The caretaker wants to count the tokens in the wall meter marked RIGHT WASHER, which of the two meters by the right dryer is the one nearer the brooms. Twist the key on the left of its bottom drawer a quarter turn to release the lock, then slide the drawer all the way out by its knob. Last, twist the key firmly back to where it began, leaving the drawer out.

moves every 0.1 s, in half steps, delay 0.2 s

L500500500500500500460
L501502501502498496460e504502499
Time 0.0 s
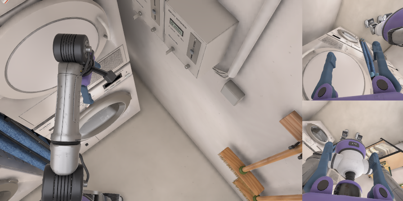C571 R471706210500600500488500401100e430680149 L445705333500600500488500401100e439678259

L507504505503496489460e514504498
L512504508505492479460e523508495
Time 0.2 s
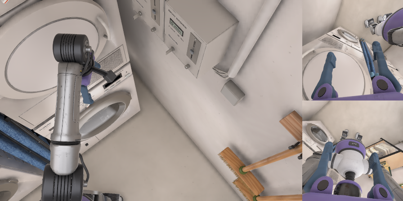C571 R471706210500600500488500401100e430680149 L445705334501600500488500401098e439678259

L519508512507490472469e521508494
L524510514508488468500
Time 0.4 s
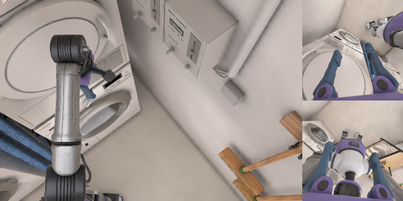C571 R471705210500600500488500401100e430680149 L446706334506600502490502401052e440679258

L526510517508486465500
L528510518508486465500e513506493
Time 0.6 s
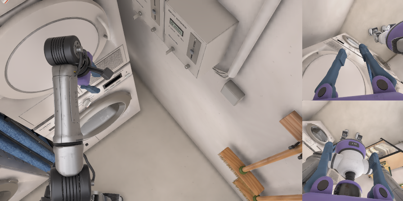C571 R472706210500600500488500401100e430680149 L448707336517598505495506400035e442680258

L529512520508488468500e526512495
L536514521508486468500e530514497
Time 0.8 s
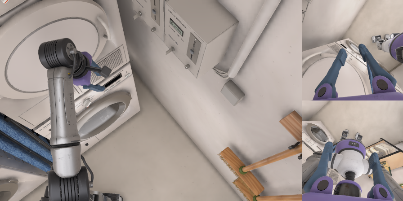C571 R471706210500600500488500401100e430680149 L451708337530595509501509400035e442680256

L537516523507486466500e523510495
L536516524510486466500e526510495
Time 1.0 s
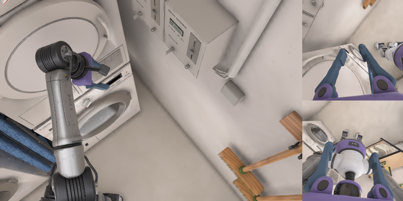C571 R471706210500600500488500401100e430681149 L455710340541590514507512401035e445681256

L537516526510486466500e530514497
L540516526508486468500e524514497
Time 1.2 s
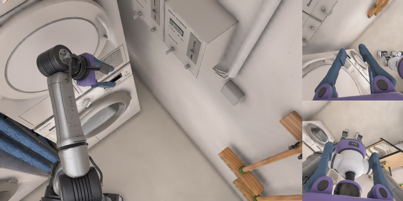C571 R472706210500600500488500401100e430681149 L459711342552584519514513402035e447682256

L543518529508486468500
L544518530510486466500
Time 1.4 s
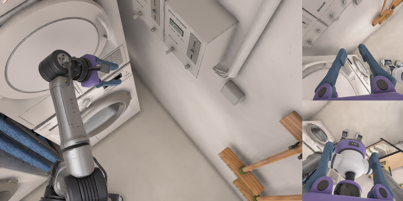C571 R471706210500600500488500401100e430680149 L463713345561576525522514403035e451684255

L546520529510484466500
L546520529510484466500
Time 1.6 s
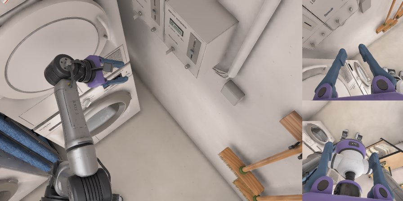C571 R472706210500600500488500401100e430681149 L468715348568567530528514405035e452685255

L547520530511486468500
L548522532510486469500
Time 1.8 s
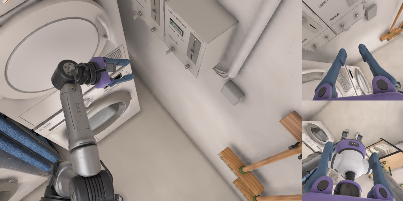C571 R471705210500600500488500401100e430681149 L473717352574556537536513408035e454686254

L548524532508486468500
L545524532510484466500
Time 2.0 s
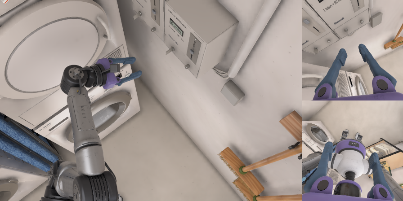C571 R471706210500600500488500401100e430681149 L479720355578545543542512410035e456687254

L545524532513484467500
L547522533513486467500
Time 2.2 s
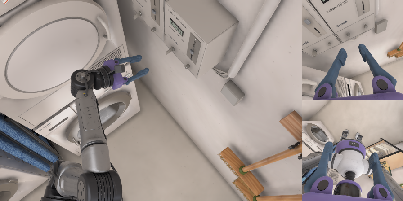C571 R471706210500600500488500401100e430681149 L484722359581534548549509413035e458688255

L545522534510486466500e529516528
L537520528510488472500e520510525
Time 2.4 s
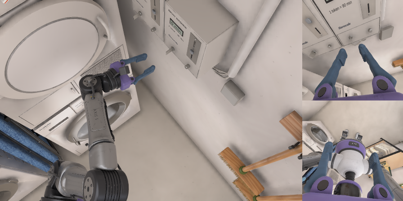C571 R471705210500600500488500401100e430681149 L489725362581522554554507416035e462690257

L525512518506492480500
L512506510503496489500
